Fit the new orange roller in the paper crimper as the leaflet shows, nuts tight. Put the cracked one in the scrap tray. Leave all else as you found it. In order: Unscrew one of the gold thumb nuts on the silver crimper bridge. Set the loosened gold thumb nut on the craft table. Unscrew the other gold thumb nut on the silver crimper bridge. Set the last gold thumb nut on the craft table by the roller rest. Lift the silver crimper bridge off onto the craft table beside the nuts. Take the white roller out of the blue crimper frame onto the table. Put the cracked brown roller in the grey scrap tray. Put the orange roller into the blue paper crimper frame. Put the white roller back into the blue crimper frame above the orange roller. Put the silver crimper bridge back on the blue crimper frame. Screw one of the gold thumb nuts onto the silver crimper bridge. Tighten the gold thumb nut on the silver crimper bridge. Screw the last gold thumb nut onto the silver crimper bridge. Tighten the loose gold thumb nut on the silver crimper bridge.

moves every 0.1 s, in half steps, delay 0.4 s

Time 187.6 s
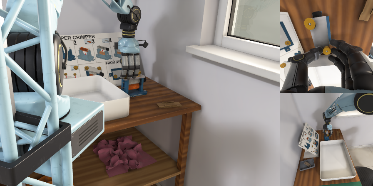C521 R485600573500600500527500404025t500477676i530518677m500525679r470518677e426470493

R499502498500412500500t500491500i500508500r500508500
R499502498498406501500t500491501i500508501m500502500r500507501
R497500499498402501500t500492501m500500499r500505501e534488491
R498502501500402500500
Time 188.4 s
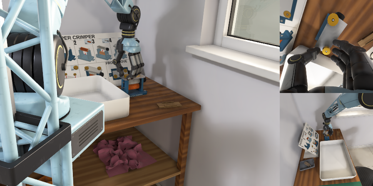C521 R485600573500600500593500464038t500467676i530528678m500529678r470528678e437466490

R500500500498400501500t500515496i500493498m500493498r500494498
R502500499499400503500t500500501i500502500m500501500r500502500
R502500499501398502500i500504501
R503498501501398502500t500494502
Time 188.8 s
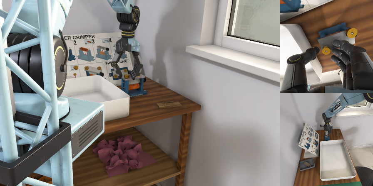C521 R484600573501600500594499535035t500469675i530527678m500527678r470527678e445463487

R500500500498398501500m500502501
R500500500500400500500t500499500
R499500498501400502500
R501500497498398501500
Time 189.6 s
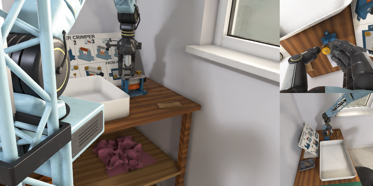C521 R484600572500600500472500596036t500469676i530528678m500528678r470529678e464461482

R500500500498398501500
R500500500500400500500
R500500500500402500500
R502500499500404500500t500502500i500499500m500498500
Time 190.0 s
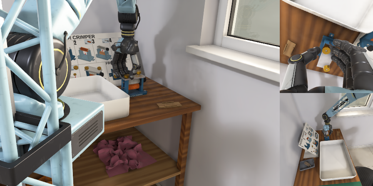C521 R484600573500600500415500552036t500469676i530528678m500529678r470529678e474462480

R500500500500412500500t500505500i500495500m500495500r500496500
R500500500500424500500t500505500m500495500
R500500500500454500500t500505500i500495500m500495500r500496500
R500500500501482502500t500505500i500495500m500495500r500496500
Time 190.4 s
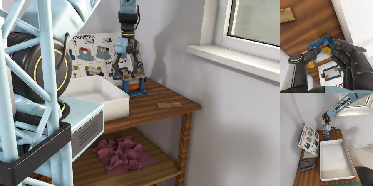C521 R484600572500600500402500482035t500470676i530528678m500528678r470529678e483464478

Rm500500499r500496500
Rt500500499m500501499r500496500
R500500500500504500500t500508497i500497499m500494498r500498499
R500500500500528500500t500516494i500493497m500488497r500495498
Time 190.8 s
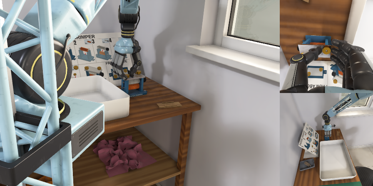C521 R484600572500600500415500448025t500475676i530522678m500524679r470524678e487466477

R500500500500556500500t500521492i500491497m500486496r500493497
R497498499500578500500t500518493i500494498
R497498499500592500500t500515494r500497499
R497500499500600500500t500512495i500501500m500488497r500500501
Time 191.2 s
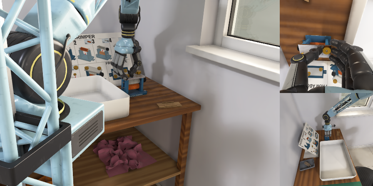C521 R484600572500600500411500454023t500478675i530518677m500524678r470520677e487466477

R496500500499602498500t500510497i500502501m500489498r500502502
R496500500499602498500t500508497i500503501m500490498r500503501
R496500502500600500500t500507498i500503501e447492515
R496500502500600500500t500505498i500503501m500492498r500503500
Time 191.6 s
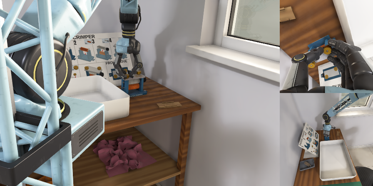C521 R485600572500600500401499516022t500480675i530512675m500525678r470515675e480463478

R497500504499600498500m500493498r500503501
R499502503499602498500i500502501m500492498
R499502503499602498500t500508497i500501500
R498500501499600498500t500510497i500499500m500492498r500499500
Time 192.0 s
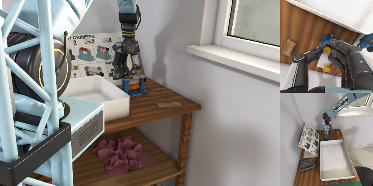C521 R485600572499600500437499578023t500478676i530516676m500524678r470518676e469461481

R499502503499600498500
R501502502502602499500
R501502502502602499500m500493498
R501502502499600498500
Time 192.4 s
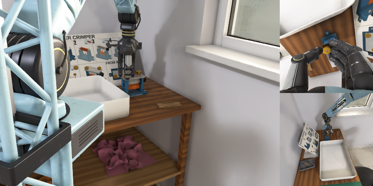C521 R485600572500600500505500600022t500477676i530517677m500523678r470520677e460461483

R501502502499600498500t500509497i500501500
R501502502500602500500t500508497m500494498r500501500
R501502502500602500500
R504502503499600498500
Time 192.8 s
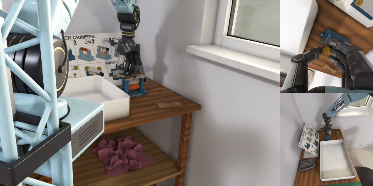C521 R484600572500600500571500571022t500477676i530516677m500522678r470519677e451462486

R504502503499600498500t500509497
R503502501499602498500t500510497i500499500m500493499r500499500
R503502501499600498500t500511496m500492498
R503502501499590498500r500498500
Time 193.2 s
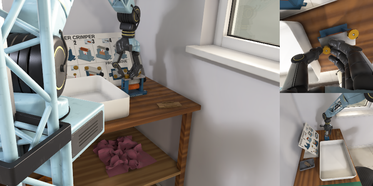C521 R484600572500600500600500506023t500477676i530517677m500522678r470519677e442464488

R504502500500578500500t500508498i500501500m500492498r500500499
R504502500500548500500t500507498r500501500
R504502498499520498500m500492498
Rt500507498
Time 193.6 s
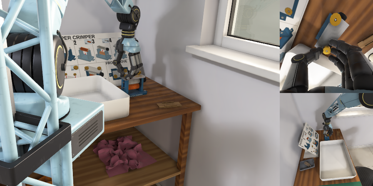C521 R484600573500600500580500440022t500478675i530516677m500523679r470519677e434467490

R504502498
R504502498500500500500t500505498m500494498
Rt500502499m500498499
R504500498t500499500m500501500
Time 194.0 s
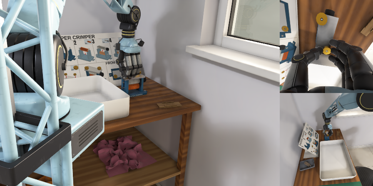C521 R484600573500600500565500424023t500477676i530517677m500524679r470519677e431468491

Ri500501500r500501500
Ri500502500m500501500r500502500
Rt500499500i500502500m500501500
Rt500498500i500503500m500503500r500503500
Rt500493500i500508501m500506500r500507501
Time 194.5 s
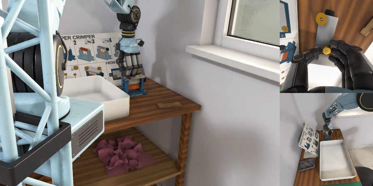C521 R485600573500600500565500424026t500475676i530517677m500524679r470520677e431468491

Rt500491500i500510501r500509501
Rt500491500i500509501
Rt500493499m500501499
Rt500495499
R500498500t500499499
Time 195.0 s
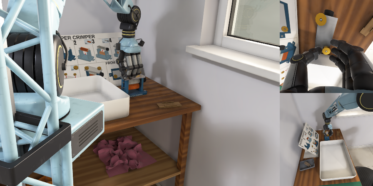C521 R485600573500600500565500424034t500472676i530523677m500529679r470525677e432468491

R500488500t500502500
R500474500t500499500i500505500m500504500r500505500
R500456496500496500500t500495501i500508500m500508500r500508500
R498442492500490500500t500491500i500511500m500511500r500511500
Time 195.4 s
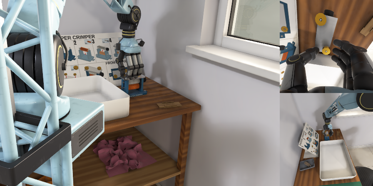C521 R485600573500600500565500424043t500464675i530530678m500530678r470530678e431468491

R494438480500472500500t500489500i500511500m500511500r500511500
R491444466500452500500i500509500m500508500r500508500
R489454454498430501500i500505500e510444450
R487462446498416501500e515444447
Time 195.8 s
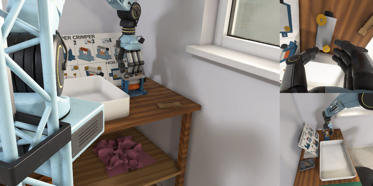C521 R485593572500600500567500425050t500462676i530535678m500536678r470535678e431463488

R484470440498410501500
R483476439498410501500
R486482444501414502500
R488490452498422501500
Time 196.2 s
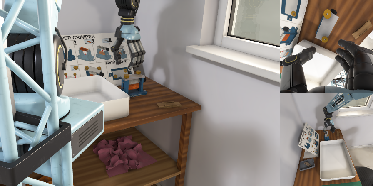C521 R483582565500600500590500457068t500453675i530545678m500545678r470545678e433451477

R490494464498442501500
R493496479498464501500
R497498490498484501500
hold
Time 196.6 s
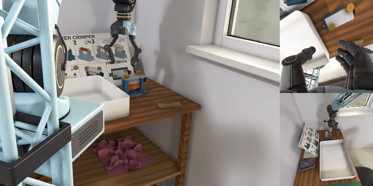C521 R480578553500600501598500520069t500453675i530545678m500545678r470545678e439441466

R500500500500500500500
hold
hold
hold
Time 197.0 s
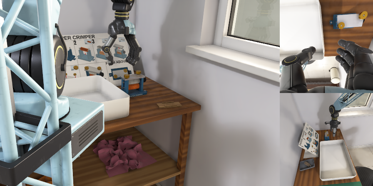C521 R478577548500600500591500542069t500453675i530545678m500545678r470545678e440440463

hold
R500500500
hold
hold
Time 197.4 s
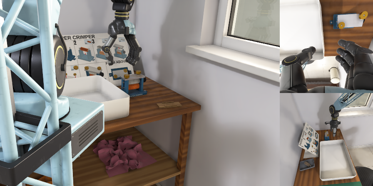C521 R478577548500600500591500542069t500453675i530545678m500545678r470545678e440440463

hold
hold
hold
hold
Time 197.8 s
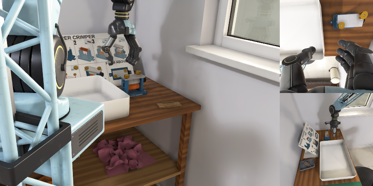C521 R478577549500600500591500542069t500453675i530545678m500545678r470545678e440440463

hold
hold
hold
hold
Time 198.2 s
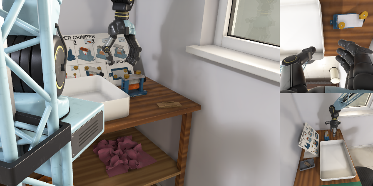C521 R478577549500600500591500542069t500453675i530545678m500545678r470545678e440440463

done
